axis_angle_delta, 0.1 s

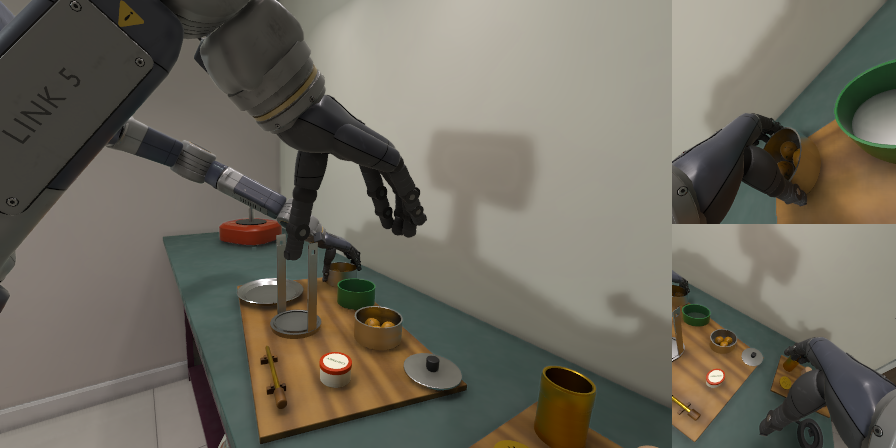R 516 -198 291, 11 21 -97, 95 26 16, 96, tips 15 -12 123, 21 106 124, 4 106 125, -13 107 122, -28 104 102. L 668 372 47, 17 18 -97, -96 -18 -20, 94, tips 15 6 125, 21 -103 125, 4 -102 126, -12 -99 121, -28 -97 106. Base. Camera 427 -509 360, 24 95 -18, 97 -24 2

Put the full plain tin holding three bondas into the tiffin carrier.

right position: 0.0 0.0 0.0
left position: -0.1 -0.1 0.2; gripper: 7.9; thumb: 0.1 -2.3 0.3; index: -0.1 1.7 0.3; middle: 0.0 0.6 0.0; ring: 0.0 0.4 0.1; little: 0.0 0.0 0.0
base: 0.0 0.0 0.0
